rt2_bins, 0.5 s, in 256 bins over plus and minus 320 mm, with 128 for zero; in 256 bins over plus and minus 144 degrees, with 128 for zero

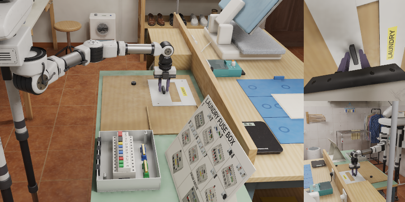R 809 371 28, 0 0 -100, 100 0 0, 28. Base. Camera 555 -1221 881, 11 86 -50, 99 -10 4

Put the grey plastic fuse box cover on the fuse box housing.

0 128 128 128 128 128 128 255 128 128 128
